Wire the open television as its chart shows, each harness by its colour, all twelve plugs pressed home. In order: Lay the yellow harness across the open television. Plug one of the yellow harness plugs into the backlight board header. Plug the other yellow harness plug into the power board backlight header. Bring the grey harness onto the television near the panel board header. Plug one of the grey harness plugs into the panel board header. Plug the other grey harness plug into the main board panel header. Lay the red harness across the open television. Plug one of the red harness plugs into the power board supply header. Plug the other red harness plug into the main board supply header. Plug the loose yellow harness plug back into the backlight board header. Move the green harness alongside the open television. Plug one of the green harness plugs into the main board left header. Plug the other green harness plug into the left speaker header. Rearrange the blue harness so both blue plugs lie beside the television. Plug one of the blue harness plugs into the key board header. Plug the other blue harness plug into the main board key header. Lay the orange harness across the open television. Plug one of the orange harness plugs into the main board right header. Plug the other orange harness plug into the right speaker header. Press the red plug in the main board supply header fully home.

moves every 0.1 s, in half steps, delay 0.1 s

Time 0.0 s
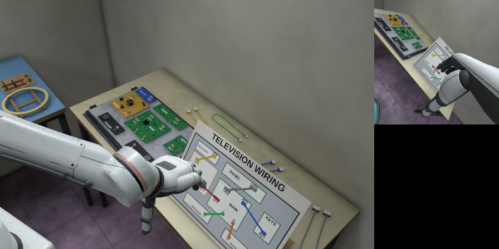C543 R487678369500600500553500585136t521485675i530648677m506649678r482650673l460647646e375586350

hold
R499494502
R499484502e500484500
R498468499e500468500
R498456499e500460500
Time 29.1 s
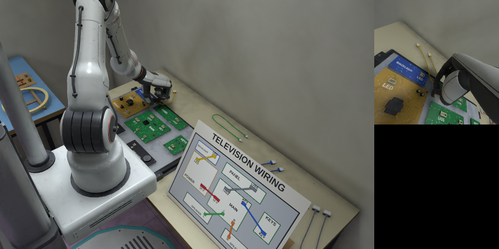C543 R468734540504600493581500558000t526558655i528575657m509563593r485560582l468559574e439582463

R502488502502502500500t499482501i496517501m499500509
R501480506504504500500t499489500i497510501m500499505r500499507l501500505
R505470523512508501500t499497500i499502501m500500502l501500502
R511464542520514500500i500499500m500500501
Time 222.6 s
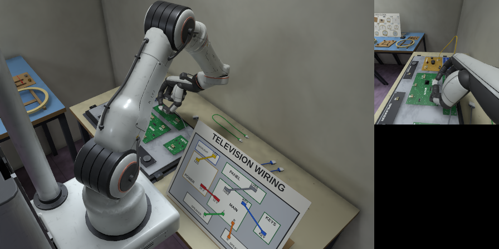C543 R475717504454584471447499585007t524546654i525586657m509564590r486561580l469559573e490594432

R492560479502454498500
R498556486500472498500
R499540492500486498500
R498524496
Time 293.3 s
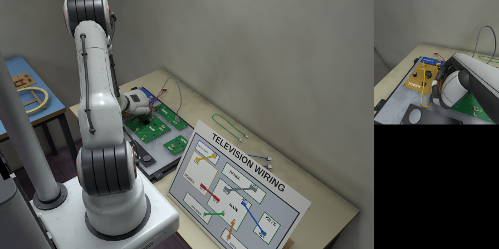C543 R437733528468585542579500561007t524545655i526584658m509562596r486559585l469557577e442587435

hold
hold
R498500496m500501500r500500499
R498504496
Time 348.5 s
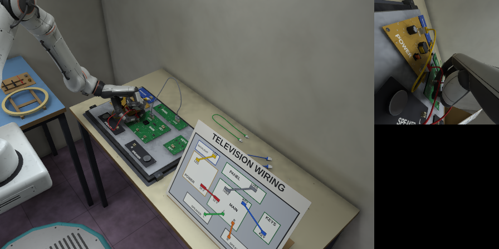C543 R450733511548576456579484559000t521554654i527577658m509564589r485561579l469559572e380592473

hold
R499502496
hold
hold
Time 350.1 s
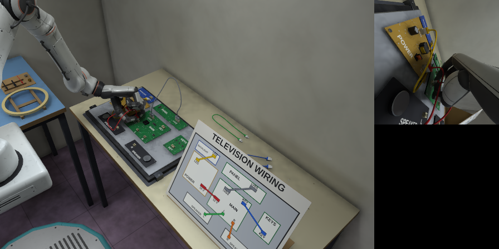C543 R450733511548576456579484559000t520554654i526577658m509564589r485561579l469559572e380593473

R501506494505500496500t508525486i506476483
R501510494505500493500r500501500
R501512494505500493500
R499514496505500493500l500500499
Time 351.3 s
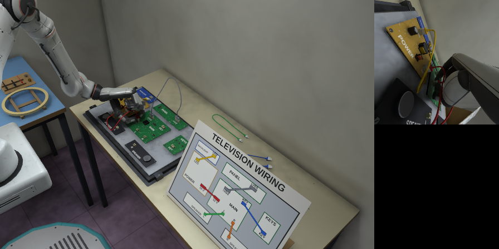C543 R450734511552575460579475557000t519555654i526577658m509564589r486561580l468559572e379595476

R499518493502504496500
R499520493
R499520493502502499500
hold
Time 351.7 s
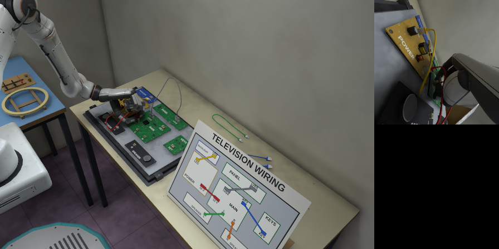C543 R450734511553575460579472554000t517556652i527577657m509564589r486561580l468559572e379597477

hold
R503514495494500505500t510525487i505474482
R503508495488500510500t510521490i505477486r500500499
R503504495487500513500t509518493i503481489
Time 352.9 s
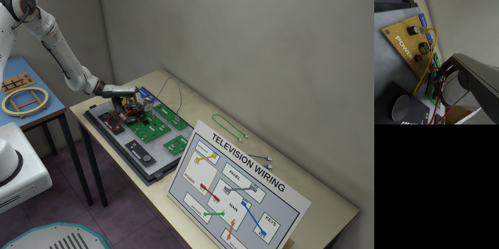C543 R450734511546576454581485556000t520555653i528576657m509564588r486561579l468559572e380594474

R499502496502504499500
R499500496506510495500i500489494
R498500494508512494500
R498500494506512495500
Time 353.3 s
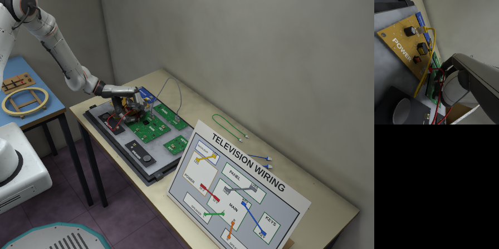C543 R450733511545577454584481551000t520555654i527576657m509564588r486561579l468559572e379595475

R499502496505508496500
hold
R499504496
R499506496
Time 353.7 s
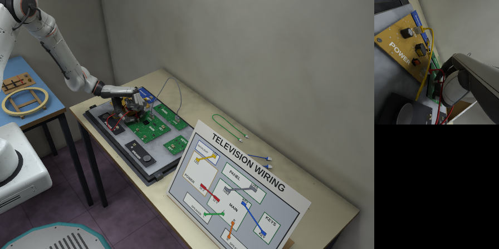C543 R450733511545577454585478548000t520555654i527577657m509564588r486561579l468559572e379596476

hold
hold
R499502496t506509497i502490495
R501500494t506506498i501492496
Rt505505499i500494497
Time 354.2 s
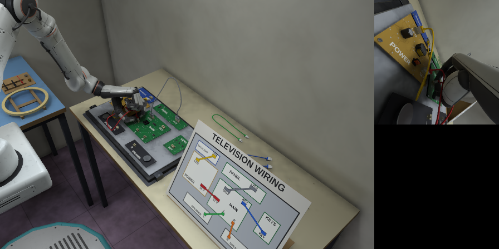C543 R450733511545577454585478548000t520555654i527577657m509564588r486561579l468559572e379596476

R500500497t505504499i500495497m500500501
Rt505503500i501495498m500500502r500499502l501499502
Ri501496498m500499504r500499503l501499503
Rt504502500m500499505r500498504l501498504
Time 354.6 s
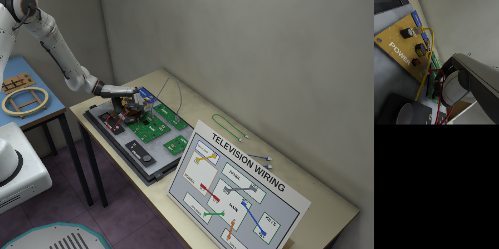C543 R450733511545577454585478548000t520554654i526577658m509564589r486561579l468559572e379596476

Ri500496498m500499506r500499504l501499504
Rt504502500m500499505r500499504l501499504
Ri500497498m499500504r500499504l501499504
Rm499500504r500499504
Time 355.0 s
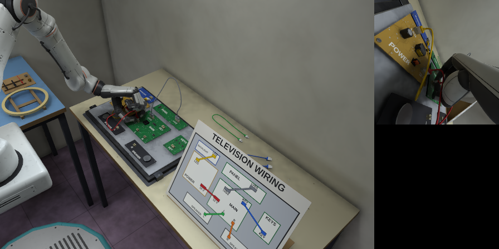C543 R450733511545577454585478548000t521554654i526578658m509562597r486559586l469557578e379596476

Rt504501500l501500502
Rm500500503r500499502
Rl501500501
Rt504502500i501496498m500500502r500500502l500499501
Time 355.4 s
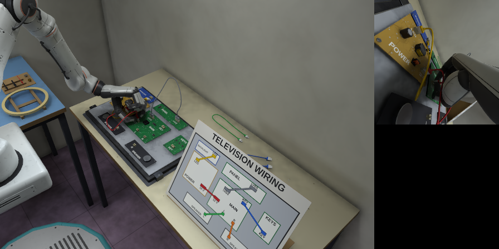C543 R450733511545577454585478548000t521554654i526578658m509561600r486558589l470557580e379596476

R499500496t504505499i501493497m500501500r500501500
Rt505507498i502491496m500501497r500501497l500501497
R500500497t504508497i502490495m500500496r500500496l501501496
Rm500500496r500501496
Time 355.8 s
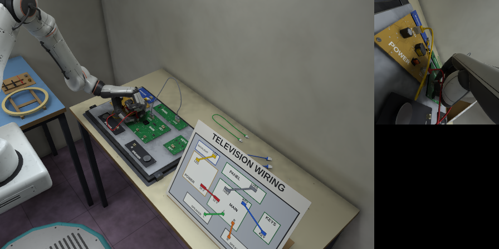C543 R450733511545577454585478548000t521554654i526578658m509562599r486558588l469556579e379595476

Rm500500496r500501496l501501497
Rm500500496r499501496l501501497
Rm500500496r499501496l500501497
R500494497m500501496r499501496l500501497
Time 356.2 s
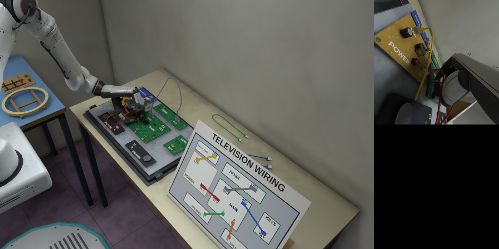C543 R450733511545577454585478548000t521554654i527577658m509562593r486559583l470558575e379595476

R502486499
R502474499m500502498r500502498l500501498
R502462499
R505454506501504504500
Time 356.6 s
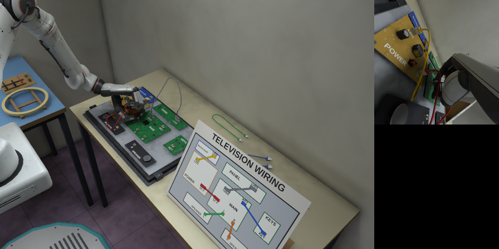C543 R450729511545577454585478548000t522554654i527577658m509564590r486561580l469559572e378592473

R511454519503508510500
R519456541510512518500
R526460562518516524500
R530464577524518529500
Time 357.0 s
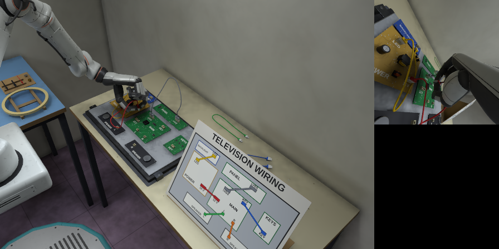C543 R452720518534583456590485540000t522554654i527577658m509564589r486561579l469559572e380587468

R529468585530520530500
R532478591535522523500
R533492590538520515500
R536506590543520508500
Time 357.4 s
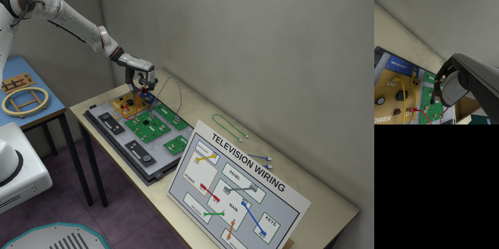C543 R458715539510596473597496524000t522554654i527577658m509564589r486561579l469559572e386591469

R539518584545522501500
R539530582546524496500
R538536577546524496500
R537540579547524497500
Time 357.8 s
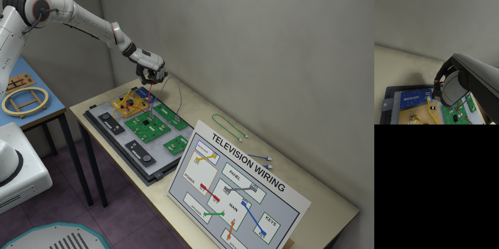C543 R467720560507600504600493505000t522554654i527577658m509564589r486561579l469559572e391602475

R536542577547522500500
R530546574545522501500
R527546566543520501500
R520544551533516502500
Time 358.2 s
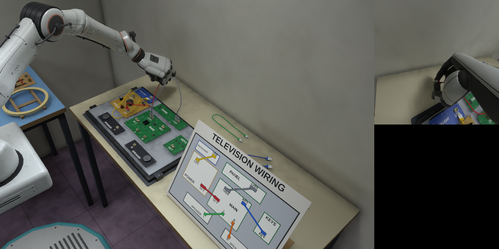C543 R474728577507595531599496488000t522554654i527577658m509564589r486561579l469559572e395613479

R512542537521510500500
R505534522512504498500
R501524510
R500514503
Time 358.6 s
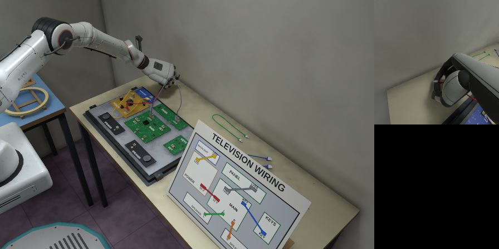C543 R477737587509589545598500480000t522554654i527577658m509564589r486561579l469559572e397626483

hold
hold
hold
hold
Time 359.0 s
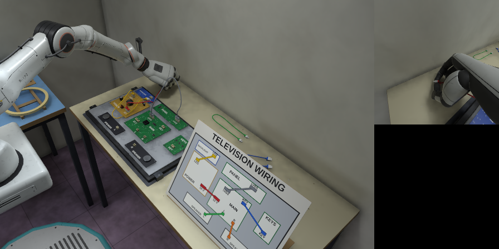C543 R477739587510588546598500480000t522554654i527577658m509564589r486561579l469559572e397627483

hold
R497498497
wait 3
R500498497
R499500496499500493500
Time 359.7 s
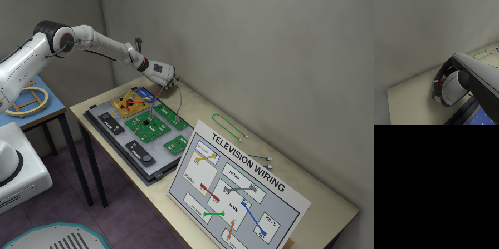C543 R477739587510588546598500480000t522554654i527577658m509564589r486561579l469559572e397627483

R497502497497500487500
R496504498497500484500
R499504498497500484500
R499504498498500486500
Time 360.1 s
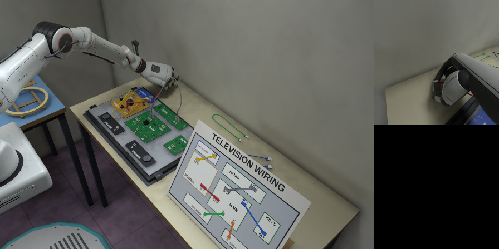C543 R477740587519588544597489480000t522554654i527577658m509564589r486561579l469559572e395629485

R499502498498500486500
R500504497497500484500
R500504497497500487500
R499502498499500493500
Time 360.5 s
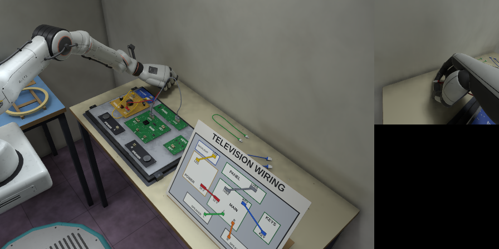C543 R477741587527587542596479481000t522554654i527577658m509564589r486561579l469559572e393632486

R499502498
R499504498
R499504498
R500502497
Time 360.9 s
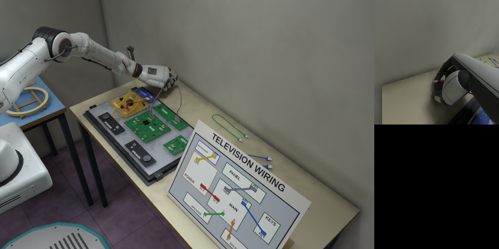C543 R477742587529586542595477481000t522554654i527577658m509564589r486561579l469559572e393634487

R500502497
R500498497
hold
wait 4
R494498499501500504500
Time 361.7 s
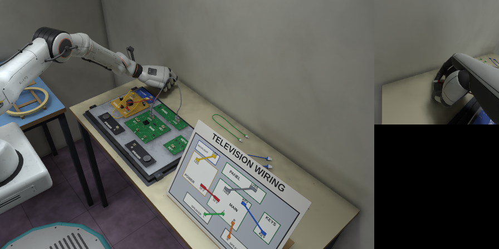C543 R477742587529586542595477481000t522554654i527577658m509564589r486561579l469559572e393634487

R489498499503500510500t503502498i500497497m500499503r500499502l501499502
R486496499503500510500t502491502i498509499m500498510r500499506l501497507
R487496500502500512500t502485501i498517499r500497512l501497511
R486496502502500512500t501484502i498518500r500498506
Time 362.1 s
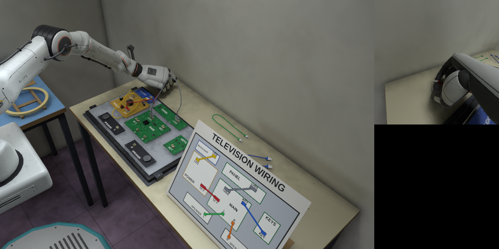C543 R475743588523587543597484480001t524549655i526582656m509562596r486560584l469557577e393632487

R487496500503500513500t500491500i499510500m500500503r500500503l501499505
R486496499503500513500t500497499m500500507r500500503l501500502
R487496500502500512500r500498504
R487496500502500512500r500499504l500500501
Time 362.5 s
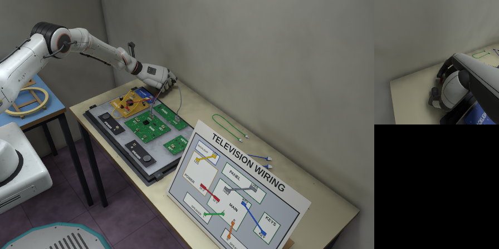C543 R471743588515588545598493480020t524537655i524596657m509562604r486558591l470556584e393629486

R487496500503500510500
R493496498502500506500r500500501
hold
hold
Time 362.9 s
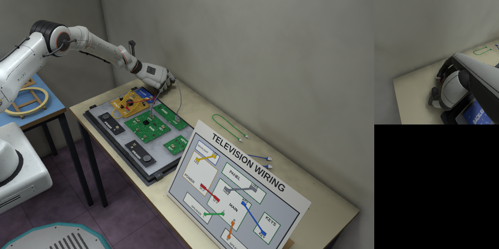C543 R469742589510588546598499480020t524537654i524596657m509562606r486557594l469555585e393627485

hold
hold
hold
hold
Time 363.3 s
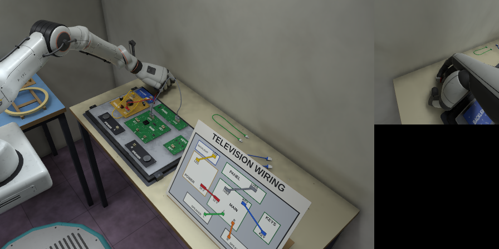C543 R469742589510588546598500480020t524537654i524596657m509562606r486557594l469555585e393627485

hold
R502492496t500502500i500498500
R508484494503498500500t500501500m500500499
R514478491504494499500t500504499i500496499m500500497r500500498l501500498
R518476490504492499500t500499500i500499500m499500500r499500500l501500500
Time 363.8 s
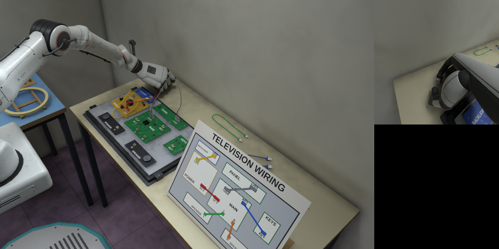C543 R470740588510588547598500481018t524539654i524594657m509562605r486557594l469555585e394625484

R521480491506492501500t500502499i500497499m500500499r500500499l501500499
R522488489506490501500t500500501i500500501m500500502r500500501l500500501
R525494489506490501500t500501500i500498500m500500501
R522498489506492501500t501504499i501495498m500500497r500501497l500501498
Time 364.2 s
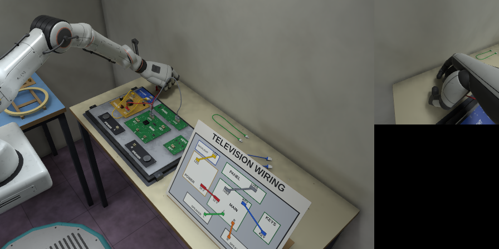C543 R475737587506586551599500488016t524540654i524593657m509562605r486557593l470555584e398622481

R514498491504494499500t500501500i500500499m500500501r500500501l501500500
Ri500501501m500500501r500500501
hold
Rl500500501
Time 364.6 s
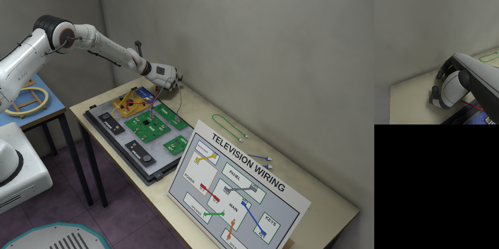C543 R477737586504585553600500492014t524541654i525592656m509562605r486557594l470555584e400621480

hold
hold
hold
hold
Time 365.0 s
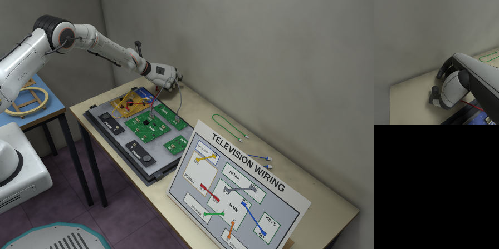C543 R477737586504585553600500492015t524541654i525592657m509562605r486557594l470555585e400621480

R503490497t500498500i500502499
R506482498
R509470495497500500500
R512464490496500501500
